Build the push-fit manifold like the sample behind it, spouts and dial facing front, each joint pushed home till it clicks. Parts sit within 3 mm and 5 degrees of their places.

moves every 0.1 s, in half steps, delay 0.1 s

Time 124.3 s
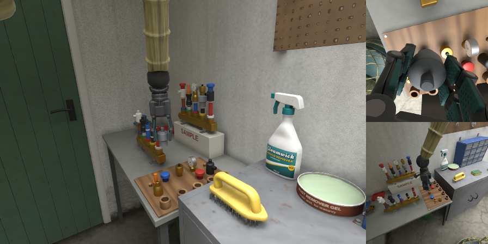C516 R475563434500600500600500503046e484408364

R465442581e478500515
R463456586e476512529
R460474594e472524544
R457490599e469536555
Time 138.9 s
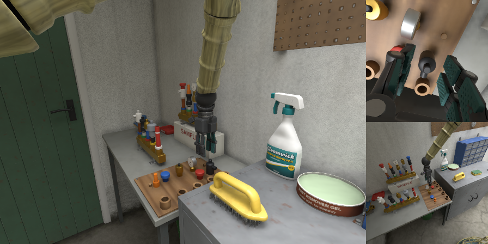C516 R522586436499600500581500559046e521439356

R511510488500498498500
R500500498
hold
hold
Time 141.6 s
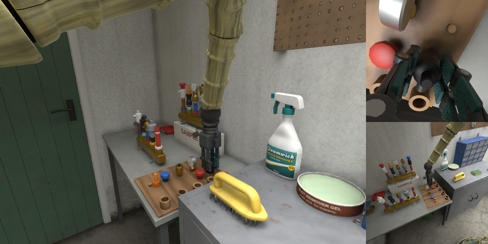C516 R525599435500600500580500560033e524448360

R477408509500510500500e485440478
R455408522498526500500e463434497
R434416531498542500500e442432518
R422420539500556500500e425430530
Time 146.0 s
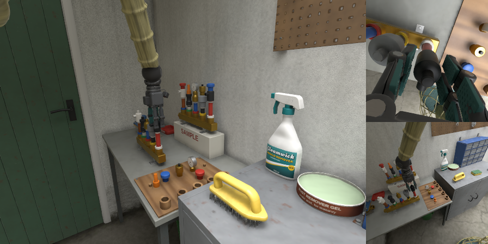C516 R466559462500600500552500415043e457413382

R508422487
R522422471
R540438450
R554470436
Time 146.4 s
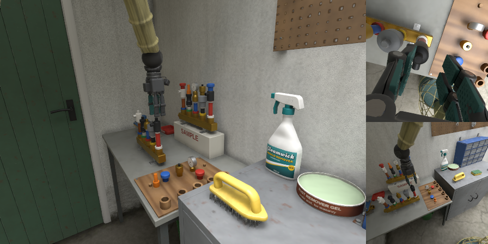C516 R469544457500600500552500415043e458404374

R557508430
R548546439
R536572455
R528590466e538540525
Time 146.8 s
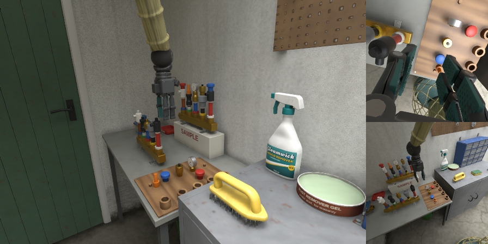C516 R480546445500600500552500415043e465399365

R525592472e535546532
R522594471e529548536
R520592471500500500500e525550537
R520592471
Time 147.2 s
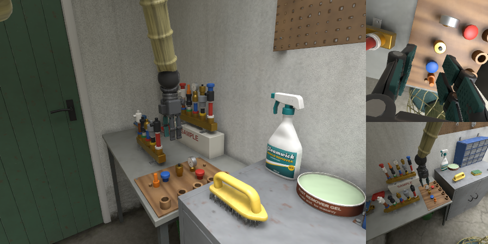C516 R486568437500600500552500415043e473409372

R521590475
R519580477
R513562480
R508536487
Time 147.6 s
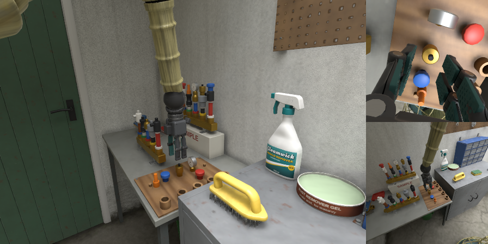C516 R491587432500600500552500415043e478420380

R503514494
hold
hold
R498514502
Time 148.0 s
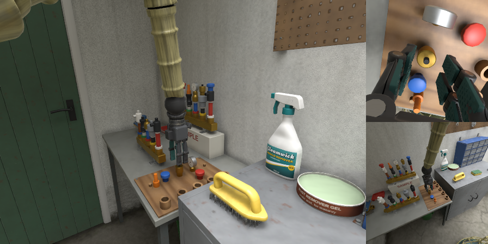C516 R491590431500600500552500415043e479424381

R496528503
R498542500
R500546500
R500542498
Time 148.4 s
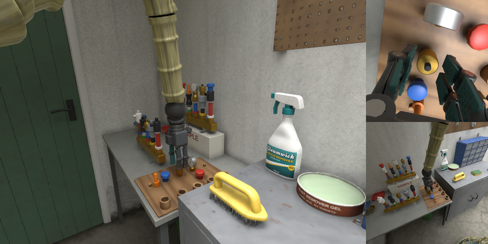C516 R491597431500600500552500415043e480428384

R498528500
R498514500
hold
hold
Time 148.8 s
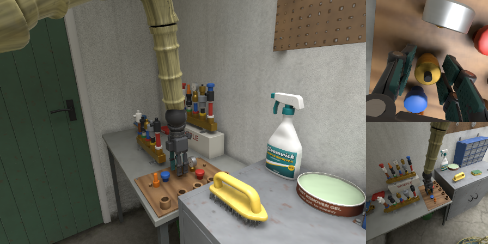C516 R491602431500600500552500415043e480433388

R500500500500500500460
R500500500500500500460
R500500500500500500462
hold
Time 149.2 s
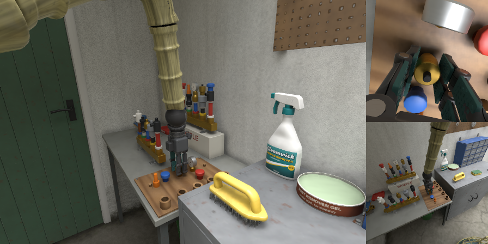C516 R491602431500600500552500415032e480433388

hold
hold
R498478500
R498452502
R491426509
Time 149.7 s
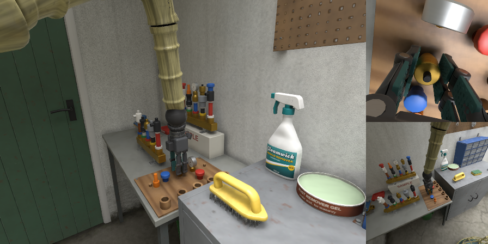C516 R491601431500600500552500415031e480432387

R484410518
R479404525e481436462
R477404527
R478404529
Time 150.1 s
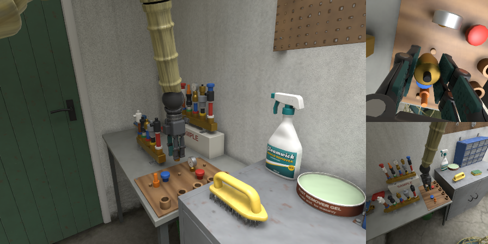C516 R488583435500600500552500415031e476419380

R478404531
R478404529
R476406529
R471412538
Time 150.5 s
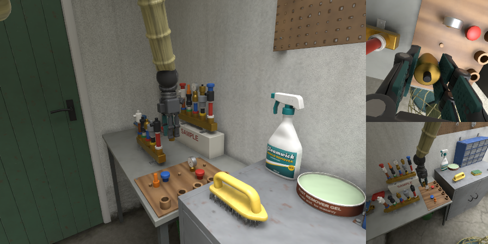C516 R484562441500600500552500415031e470407372

R466418549
R457432558e471486498
R449446567
R443468574
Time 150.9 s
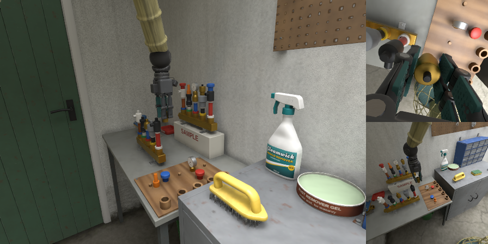C516 R478546449500600500552500415031e463401368

R440490579
R442512578
R447526572
R461534554
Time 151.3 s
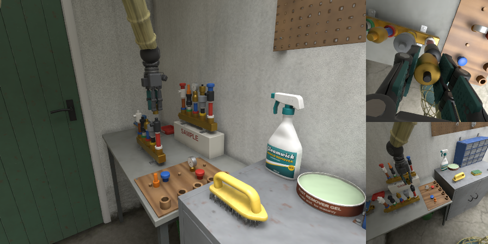C516 R464541467500600499552499415031e454406377

R474532534
R486520516
hold
hold
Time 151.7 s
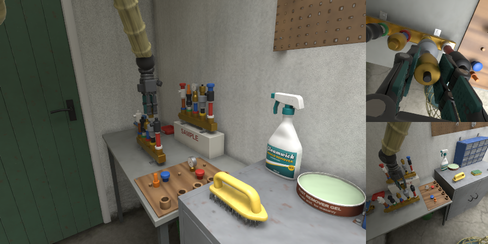C516 R457548476500600499552499415031e450413384

hold
R500512498
R500524498
R500528500
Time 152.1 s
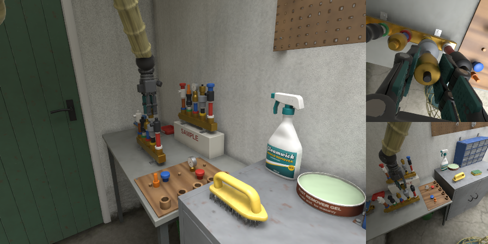C516 R457548476500600500552500415031e450413385

R500524500
R500520498
R500520498
R500530500
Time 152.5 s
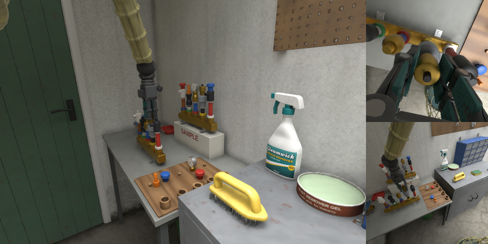C516 R457554476500600500552500415031e450416387

R500540500e508524515
R500542498
R500542500
hold
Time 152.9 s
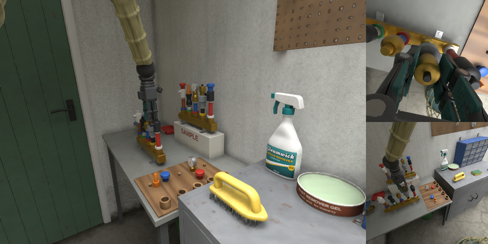C516 R457556476501600501552501415031e451418388

hold
R500518498
R500498500
R500494500
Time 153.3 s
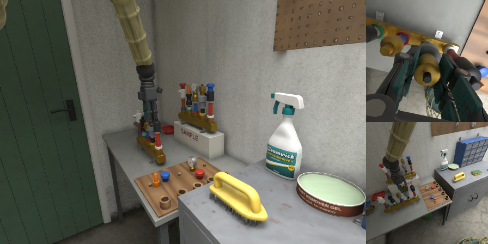C516 R457556476500600501552500415031e451417388

hold
hold
R500494500500500500510
hold
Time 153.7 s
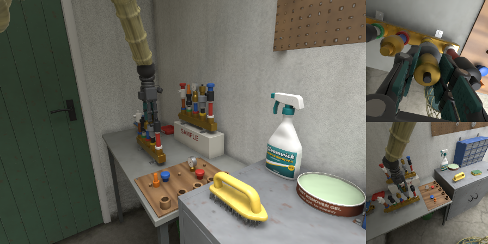C516 R457556476500600500552500415031e451417387

hold
hold
R500498500
R500478500
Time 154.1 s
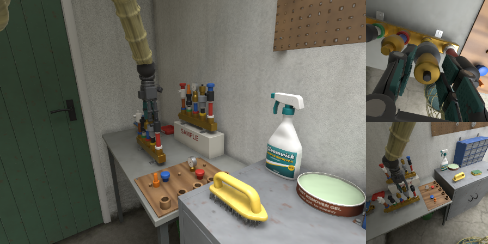C516 R457555476500600500552500415042e451417387

R499452496
R505428479
R513420460
R523440434
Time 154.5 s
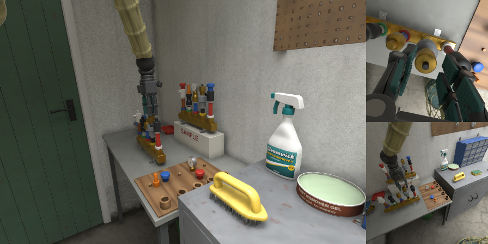C516 R458546474500600500552500415042e451411382

R531472413498500500509e524448440
R534508407e530462450
R532534409e529476464
R532546407
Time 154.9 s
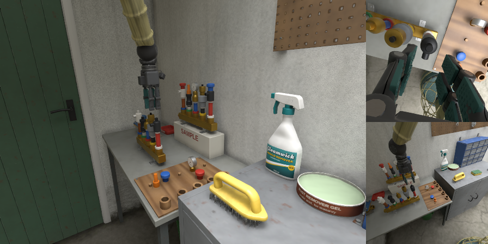C516 R463538460500600500552500415042e455400370

R530548411
R528560420
R523576434
R518590451
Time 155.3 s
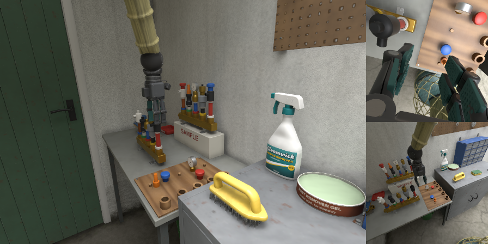C516 R471550438500600500552500415051e461398366

R513598464
R510600466
R510600468
R508600471
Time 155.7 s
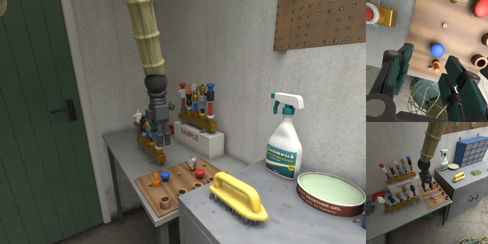C516 R474571429500600500552500415051e465407374

R508596473
R507578477
R506556481
R503528490
